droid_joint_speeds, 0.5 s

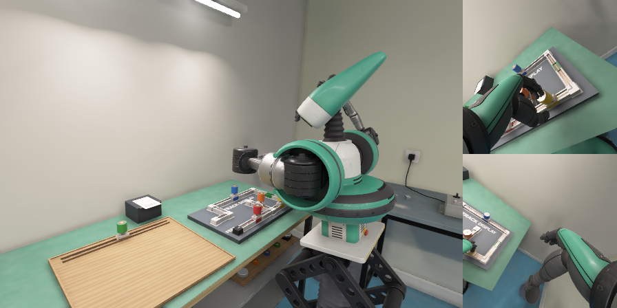R joints 130 89 -62 111 -81 111 -156, 326 -398 1266, 0 0 -100, 100 0 0, 96, tips 15 -12 123, 21 106 124, 4 106 125, -13 107 122, -28 104 102. L joints 93 -15 -94 102 50 -104 114, 309 -202 928, 3 -1 -100, -100 -1 -3, 35, tips 15 -20 124, 23 -71 124, 6 -70 124, -10 -41 66, -21 -39 59. Torso joints 240. Base. Camera -231 833 1351, 64 -74 -21, -75 -66 3

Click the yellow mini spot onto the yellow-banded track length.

[0.01, 0.00, 0.01, 0.01, 0.00, 0.01, 0.01, 0.00, 0.000, 0.000, 0.000, 0.000, 0.000, 0.000, 0.000, 0.000, 0.000, 0.000, 0.000, 0.000, 0.000, 0.000, 0.000, 0.04, 0.00, 0.05, 0.05, -0.01, -0.07, 0.04, 0.55, 0.000, 0.000, 0.000, 0.002, -0.007, 0.001, 0.001, -0.007, 0.002, 0.000, 0.000, 0.000, 0.000, 0.000, 0.000, 0.000, 0.000, 0.000, 0.000]
